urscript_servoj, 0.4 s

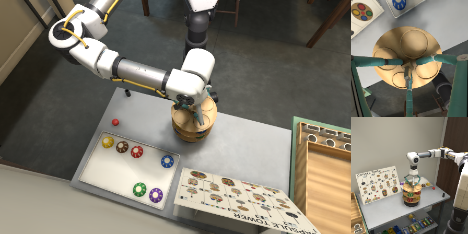R joints 76 53 -81 107 -96 89 55, 447 -174 172, -4 4 -100, -100 1 4, 37, tips 0 -26 166, 21 12 166, -22 12 167. Torso joints 419. Base. Camera 764 -328 879, -40 10 -91, 27 96 -1
servoj([1.3254, 0.9200, -1.4189, 1.8725, -1.6822, 1.5577, 0.9518])
rq_move(201)
set_thumb([0.000, -0.026, 0.166])
set_index([0.021, 0.012, 0.166])
set_middle([-0.022, 0.012, 0.167])
set_torso([0.419])
set_base([0.000, 0.000, 0.0000])

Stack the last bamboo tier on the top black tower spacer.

servoj([1.3504, 0.9249, -1.4021, 1.8809, -1.6560, 1.5890, 0.9550])
rq_move(197)
set_thumb([0.000, -0.028, 0.169])
set_index([0.022, 0.012, 0.167])
